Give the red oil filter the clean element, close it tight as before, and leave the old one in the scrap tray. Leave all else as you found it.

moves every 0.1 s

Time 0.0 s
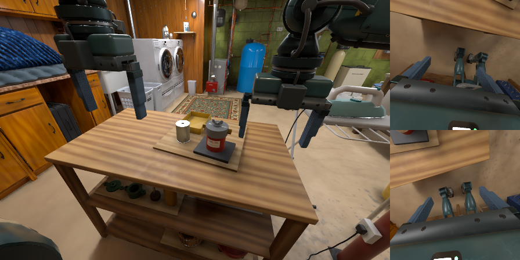C531 R539546316500600500595500470110e596504268 L460531317500600500595500469110e398491279

hold
B503502499
B509508497
B518516495
B527523492
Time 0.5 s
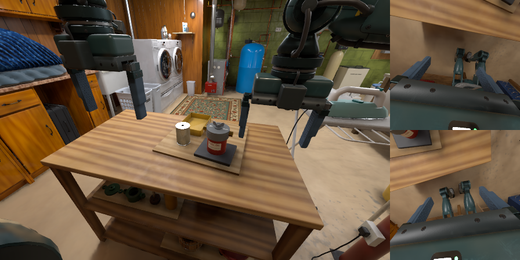C531 R539546316500600500595500470110e597504267 L460531317500600500595500469110e398491277

B533528490
B536531489
B537532490
B535530490
B529525491
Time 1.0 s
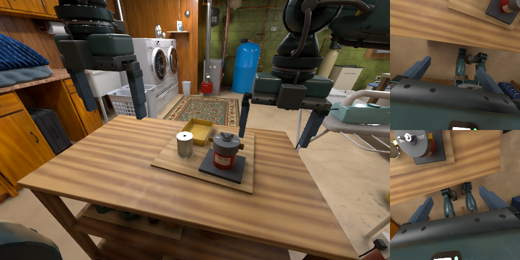C531 R539546316500600500595500470110e597504266 L460531317500600500595499469110e398491276

B521518494
B512510497
hold
hold
hold
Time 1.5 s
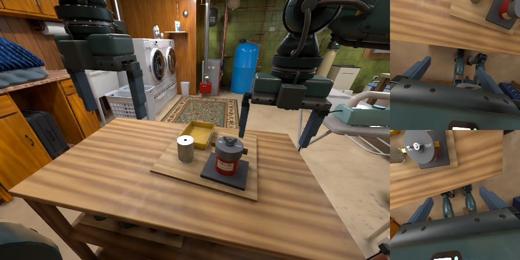C531 R539546316500600500595500470110e596504268 L460531317500600500595500469110e397491279

hold
hold
hold
hold
Le502495495
Le506489488
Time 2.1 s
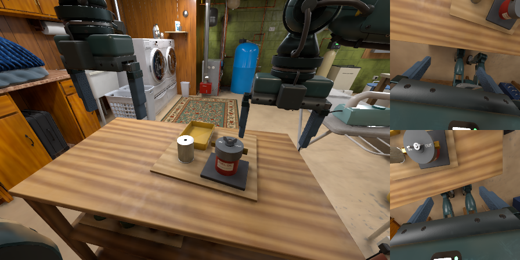C531 R539546316500600500595500470110e596504268 L460531317500600500595500469110e398490278

Le509485483
Le510485482
R499501503500503500460 L496500501501500500500e506489483
R496504512500515500460 L482503502504498497500e487504483
R493507522500528500460 L467507504507495495500
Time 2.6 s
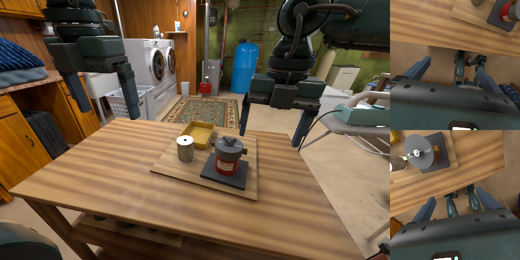C531 R538547319500600500590500456091e594504269 L455532318503600504596498471110e399486269

R491509528500535500460 L456509505509494493500
R491510530500538500460 L452510506509494492500
R492509528500536500460 L454510505509494492500
R493509527500534500467e476500512 L456510505509494493500e464561490
R492509527500535500500 L461510507508493494500
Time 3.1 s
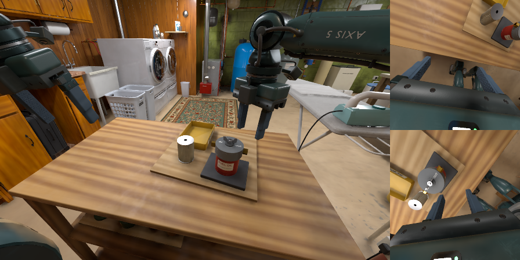C531 R534551333500600500549500413051e583504276 L433537320515597520597489480110e376513261

R492509529500537500500 L467510511507492495500e483546496
R492510530500538499500 L483511515504492498500
R492510530500539499500 L502510517499491500500
R493509526500534500500 L516509518496491501500
R495508521500526500500 L522508518496493502500
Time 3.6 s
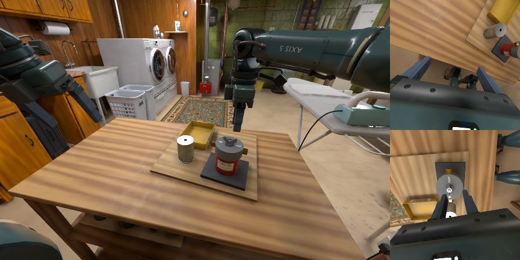C531 R530556349500600499483499401036e567509284 L428542328516595526599485494110e374521264

R496506516501521500500 L525507517496494502500
R496504512501516500500 L529507519495493502500
R498502506500508500500 L535508523493491502500
L541510527492490503500
L544511529492490503500
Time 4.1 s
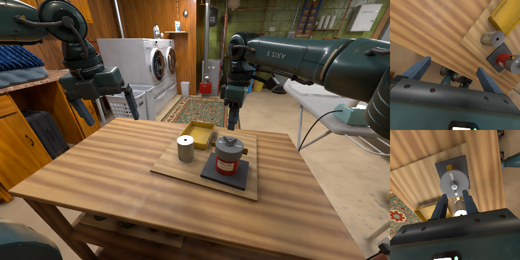C531 R528557354500600500460500408036e560513287 L447547341507599514599491513110e390497276

L544511529493490503500e550478543
L544511528493489503500e544495547
L541510526493490502500e540506547
L538509524493491502500e537512542
L529507518495493501500e528512530
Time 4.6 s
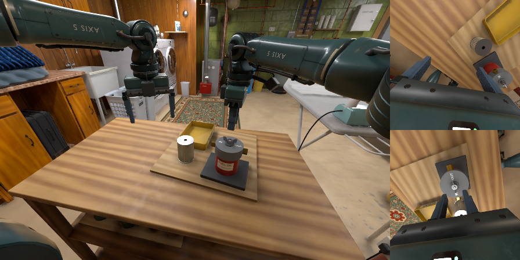C531 R528557354500600500461500408036e561513287 L469553355500600501595500531110e414494300

L515504509e514507514
Le503501503
hold
hold
R500510501
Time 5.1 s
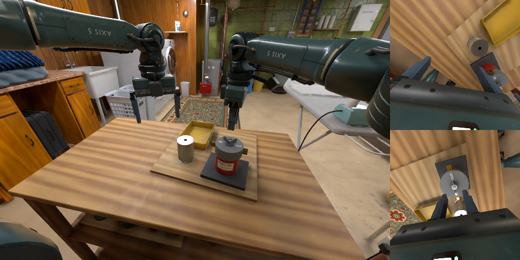C531 R528558354500600500461500408036e561513287 L471553356500600500595500532110e418496304

R499519501
R499527501500499500500
R500530501
R500527501
R499520500
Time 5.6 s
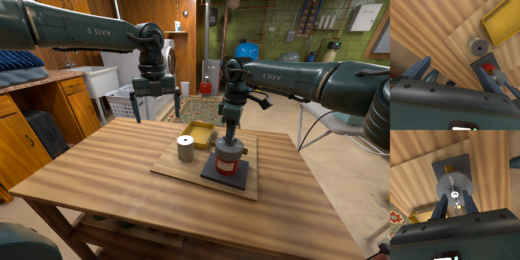C531 R528572354500600500462500408036e564517288 L471553356500600500595500532110e418496303

R500510500
hold
hold
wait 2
R500500500500499500464
R500501500500498500500
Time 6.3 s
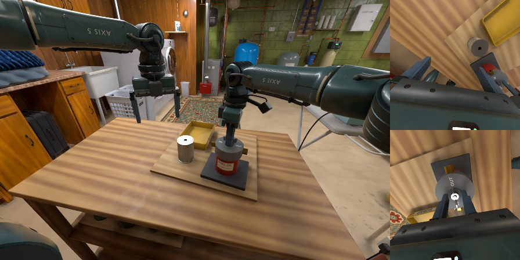C531 R528573354500600500463500407026e564518289 L471553356500600500595500532110e418496303

R500501500500497500500
R500500500500496500500
R500500500500496500500
R500500500500492500500
R500500500500476500500
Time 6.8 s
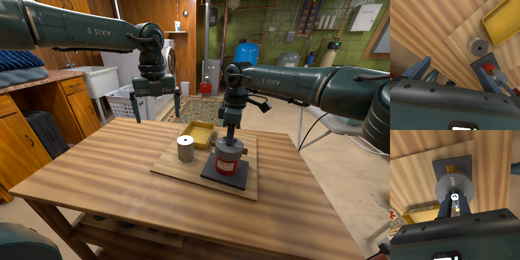C531 R528573354500600500474500403017e564519289 L471553356500600500595500532110e418496303

R500500500500460500500e500501500
R500500501500451501500
R500500501500448501500
R500500501500448501500
R500500501500452501500
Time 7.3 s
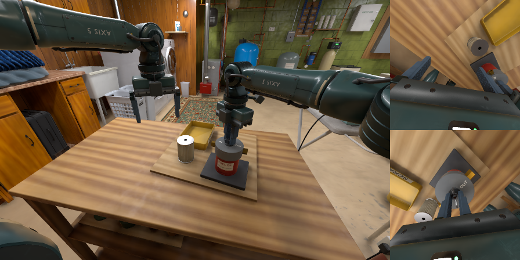C531 R528573354500600500560499420017e565520289 L471553356500600500595500532110e418496303

R500500501500469501500
hold
hold
hold
R500499502501500500531
hold
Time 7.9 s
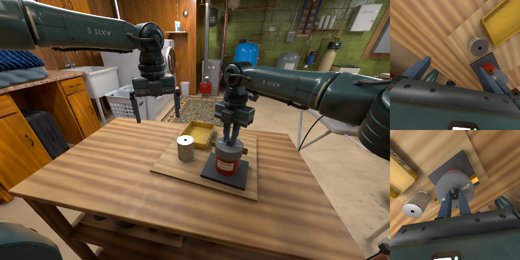C531 R528573354500600500574500433018e566521289 L471553356500600500595500532110e418496303

R500498501
R499499498
R498499491
R497500484
R501500478e521487491
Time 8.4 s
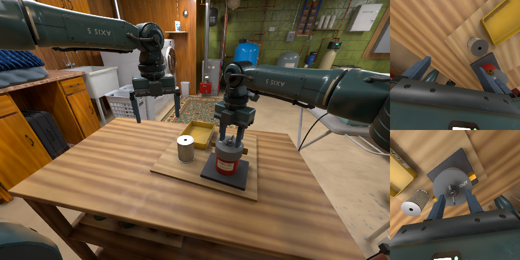C531 R527573351500600500574500432048e569519288 L471553356500600500595500532110e418496303

R506500476
R516499481
R523499491
R528500507
R526501520
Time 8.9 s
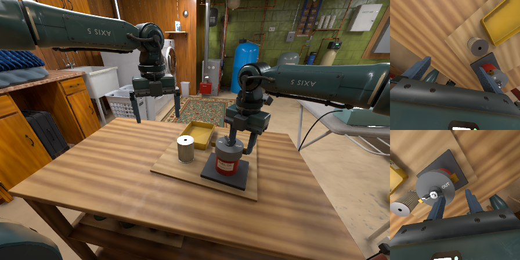C531 R536573345500600500574500433048e580516284 L471553356500600500595500532110e418496304

R514501527
R499501527
R484500518
R476500508
R472500494
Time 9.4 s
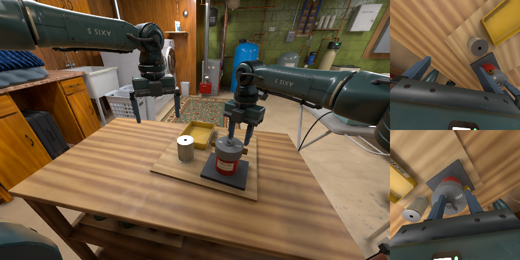C531 R534573355500600500574500432047e569521289 L471553356500600500595500532110e418496303

R474500481
R486499474
R501499473
R515499481e525489489
R523500491
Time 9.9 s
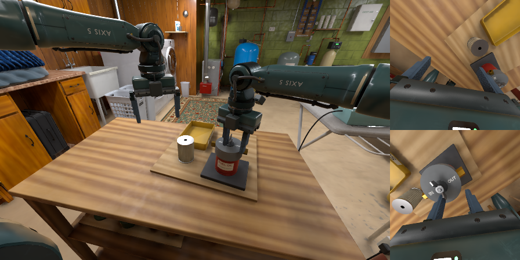C531 R530573344500600501574500432048e577516285 L471553356500600500595500532110e418496303

R527500506
R526500520
R514501527
R499501526
R484501518500500500500
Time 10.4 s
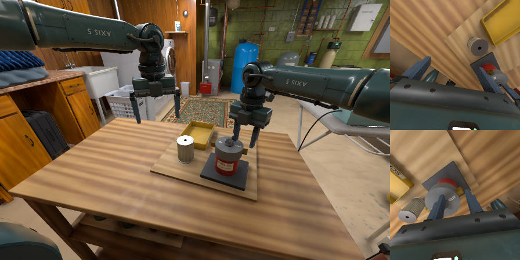C531 R539573353500600500574500432047e574520287 L471553356500600500595500532110e418496303

R476500509
R472500494
R474499480
R485499473
R500499474
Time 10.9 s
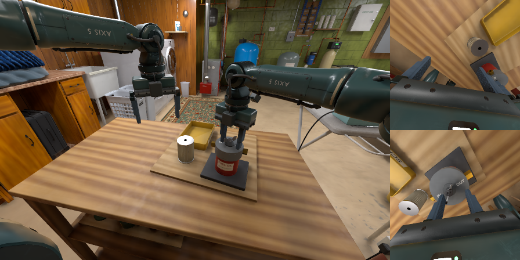C531 R528573350500600500574500432048e571518287 L471553356500600500595500532110e418496303

R515499481e525489488
R524500491
R528500506
R526500520
R514501527
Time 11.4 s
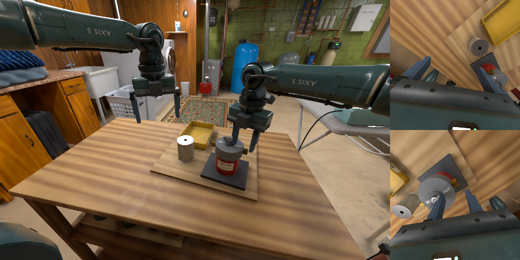C531 R538572348500600500574500433047e579517285 L471553356500600500595500532110e418496304

R499501526
R484501518
R476500509
R473500494
R474499481
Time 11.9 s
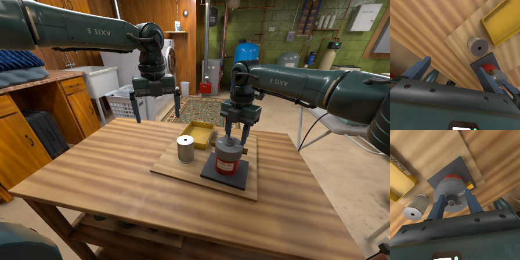C531 R532572354500600500573500432047e568520289 L471553356500600500595500532110e418496303

R485499473
R500499473
R516499481
R524500491
R528500507
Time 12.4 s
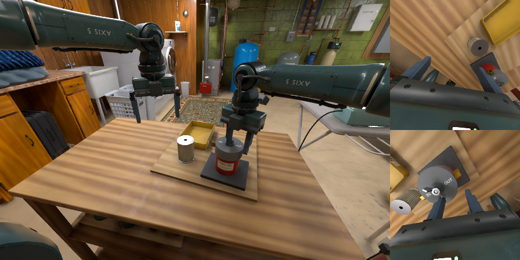C531 R533572344500600500574500432048e579516284 L471553356500600500595500532110e418496303

R526500520
R514501527
R500501526
R484501518
R476500509
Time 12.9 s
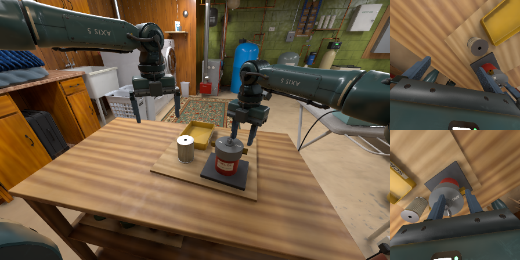C531 R537572355500600500574500432047e572521288 L471553356500600500595500532110e418496303

R472500494e487494501
R474500481
R486499476
R499499481
R501499498
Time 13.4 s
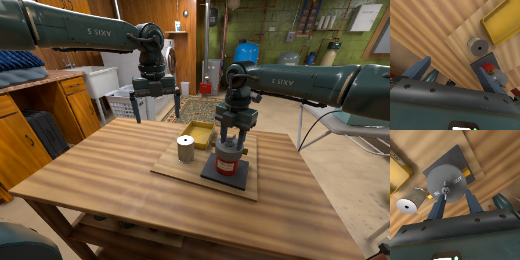C531 R528572348500600500574500432048e573517287 L471553356500600500595500532110e418496304

R496501514
R497502519
R503502516
R505501509
hold
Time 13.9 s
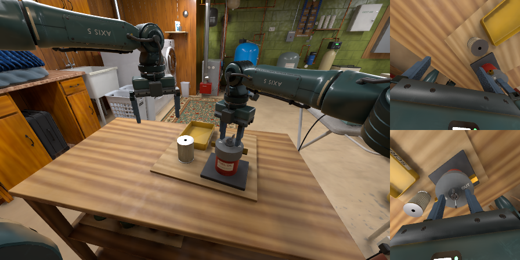C531 R528573354500600500574500432048e566521289 L471553356500600500595500532110e418496303

hold
hold
R500499501500500500460
R500499501500500500460
R499499500500500500460
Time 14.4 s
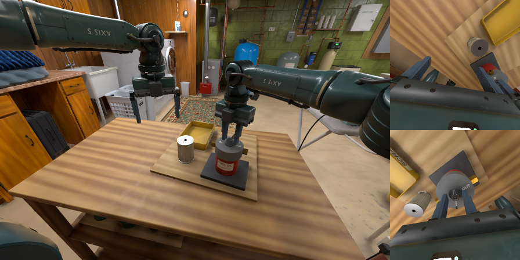C531 R528573355500600500574500432033e566521289 L471553356500600500595500532110e418496303

R500499500500500500466
R500498500
hold
R500498500
R500497500
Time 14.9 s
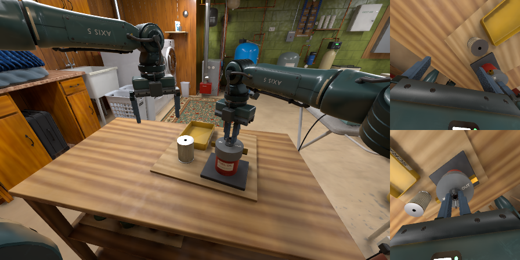C531 R528572354500600500574500432016e566521289 L471553356500600500595500532110e418496303

R500496500
hold
hold
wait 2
L497498500500499500500
L492496500501498500500
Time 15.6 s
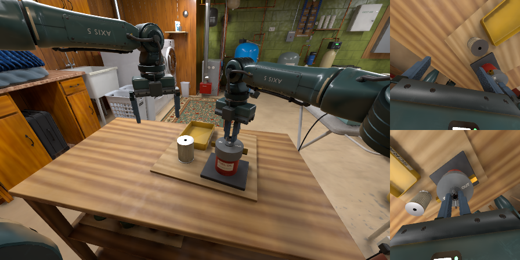C531 R528571354500600500574500432016e565520289 L470553356500600500595500533110e417496303

L486494500501496501500
L481492499502495501500
L477490498502494500500
L471489496503493499500e481497483
L468489495503492499500
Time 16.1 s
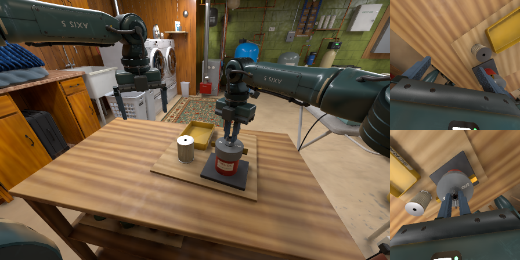C531 R528571354500600500574500432016e565520289 L461549356500600503591499540110e410495297

L465488493503491499500
L463490491502490499500e474503478
L462492488502490498500e473505476
L463494485502489497500e471509474
L464498483501490496500e470514474
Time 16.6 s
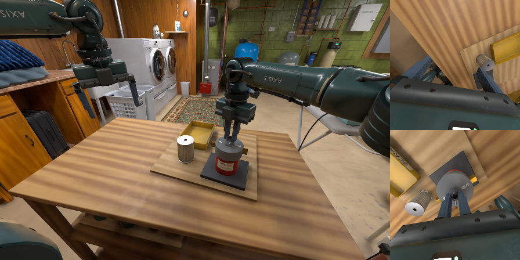C531 R528571354500600500574500432016e565520289 L440544350503600509582492557110e395497285

L467502482500490495500e471518475
L472505481500491494500e472522476
L477509481500493493500e473527479
L484512481499495492500e475531483
L491515482499496492500e478534486
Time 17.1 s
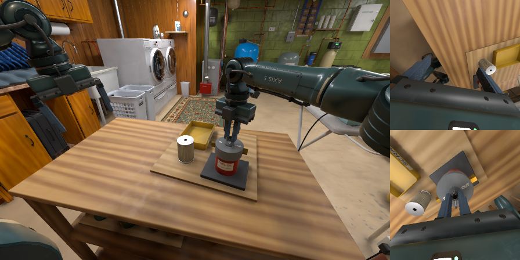C531 R528571354500600500574500432016e565520289 L426547340514598510571483569110e380511273

L497516483499498492500
L505516485499500492500
L512516486499501493500
L518514488499503493500e494535507
R500500500 L522512489500506494500e497536512
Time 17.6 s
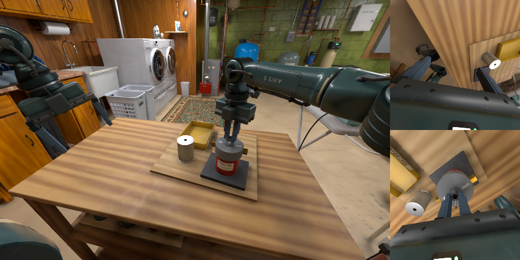C531 R528571354500600500574500432016e565520289 L430555332528596509568474569110e373531271

L526510490501507495500e500534516
L529507490502508496500e504530518
Re500500500 L531504490503509497500e507526521
L531502491503509498500e508521524
L530499491504509499500e511516524
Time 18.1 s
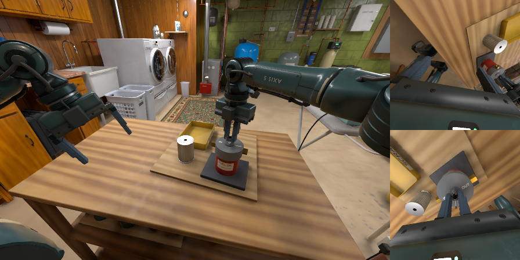C531 R528571354500600500574500432016e565520289 L445559327535593508575466556110e375546282

L529498491504509499500e513511524
L527497491505509500500e513509523
L525496491505509501500e513505522
L522496492505508501500e514501520
L519496493505507501500e511500516
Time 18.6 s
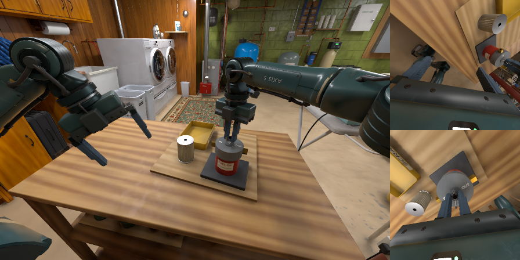C531 R528571354500600500574500432016e565520289 L459557322536593511584463540110e382550294

L516497493504506501500e510500514
L513497494504505502500e508498512
L510497495503504501500
L507497496502503501500
L504499498
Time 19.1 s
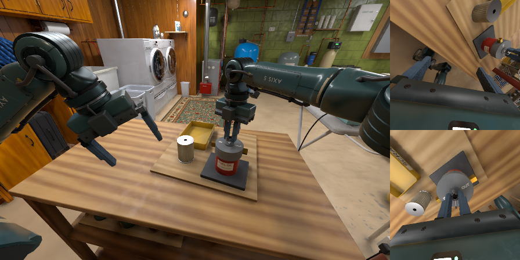C531 R528571354500600500574500432016e565520289 L465556319535593514588463531110e387550300

L502500499501500500500
hold
hold
hold
R500487500
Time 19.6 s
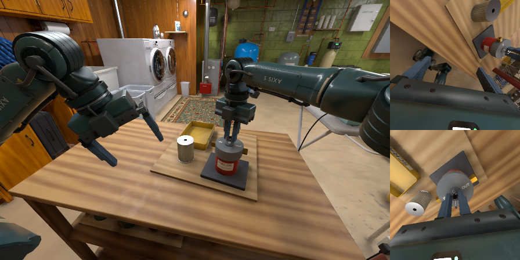C531 R528571354500600500574500432016e565520289 L466556319534593515588463530110e387550300

R501474499 L502500502
R506469496 L515502508499500502500e517498518
R513473492 L530505516498501505500e531495532
R526483486 L539507522497501507500e538487535
R535491478 L542507524497500507500
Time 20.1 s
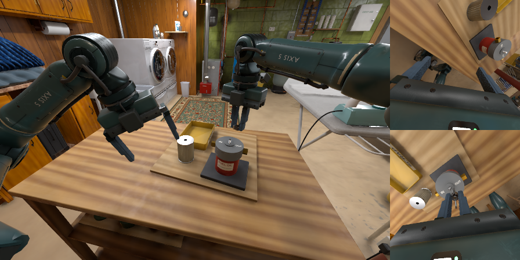C531 R534558351500600500574500432016e570513285 L476558325529595511590469530110e398547311

R542496473 L544507524498499507500
R544498472e548489474 L545508525498500507500e542475522
R545498472500500500500 L544508525498500507500e538467516
R545497470 L542506526498500507500e545476515
R546498471 L544507525497500507500e550481513
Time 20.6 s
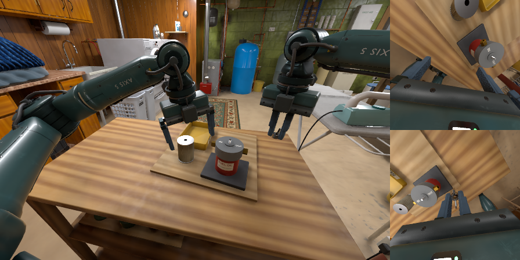C531 R557556336500600501574501432016e596508271 L500561338515599506593484532110e423536324

R545498472 L544507525497500506500e552482509
R541498474 L544506526498500506500
R534498478 L543506525498500506500
R520500487 L540506523498500506500
L534506521498500505500
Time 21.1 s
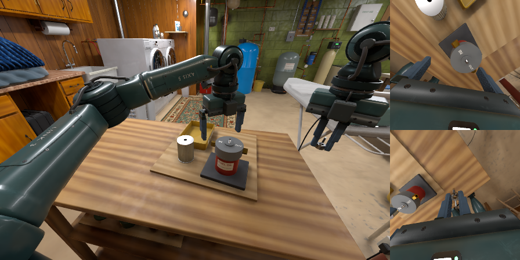C531 R576556324500600500574501432016e611510257 L523564351502600501595497532110e453530326

L521503513499500503500
hold
hold
hold
hold
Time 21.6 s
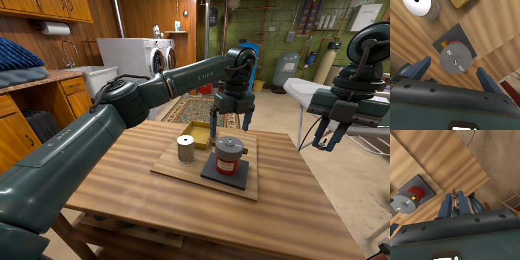C531 R576556324500600500574500432016e611510257 L528565354500600500595500532110e462529325

L503510497
L504520495
L503527497
L501529499
L500528500
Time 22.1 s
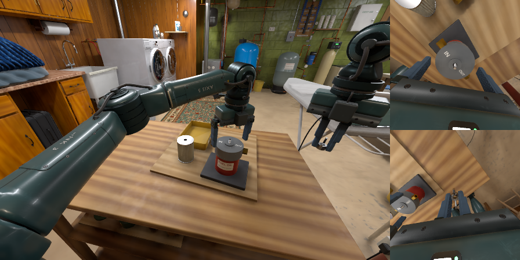C531 R576556324500600500574500432016e611510257 L529575353500600500595500532110e461535326

L499524500
L500514500
L500505500
hold
hold
hold
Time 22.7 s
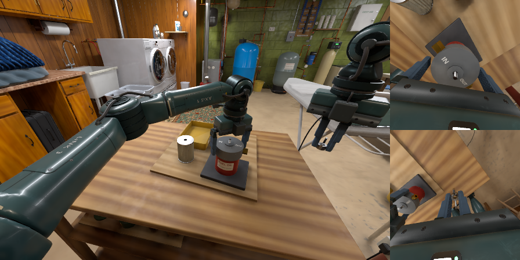C531 R576556324500600500574500432016e611510257 L529582353500600500595500532110e460538326

L500499500500500500474
hold
L500498500
hold
L500498500
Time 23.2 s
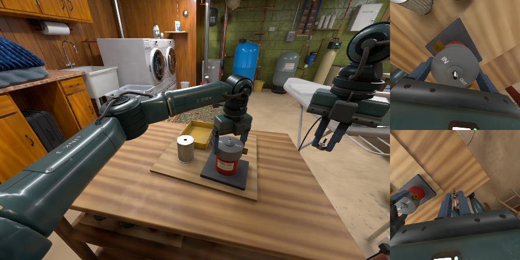C531 R576556324500600500574500432016e611510257 L529582353500600500595500532096e460538326

L500497500
L500496500
L501494500
L501481500
L500467500
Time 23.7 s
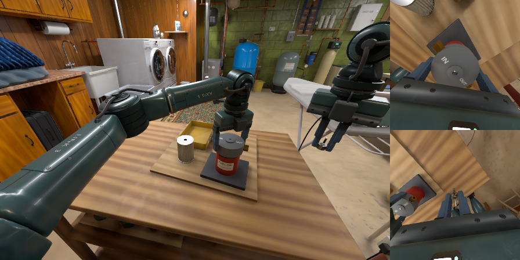C531 R576556324500600500574500432016e611510257 L529576353500600500595500532095e460536326

L499456499
L497456497
L490471491e489481498
L483488483e474487501
L472501473e461497504
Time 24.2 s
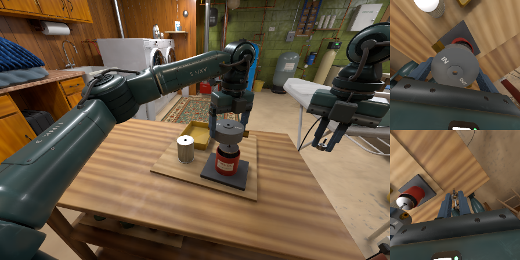C531 R576556324500600500574500432016e611510257 L524562348500600500595500532095e456527325

L465508465e451504503
L461512461e451507501
R500499500 L461513461499500500500e453507498
L463517463
L465524466
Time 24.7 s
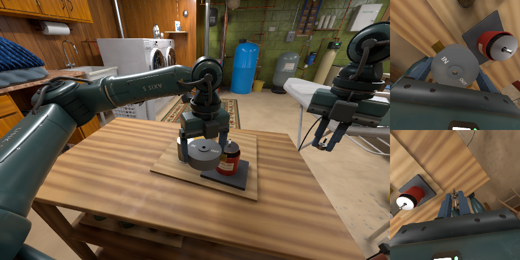C531 R576556324500600500574500432016e611510257 L505569330500600501595499532095e432530325

L471535471
L478544478499500500500
L487550487
L494553493
L498547497
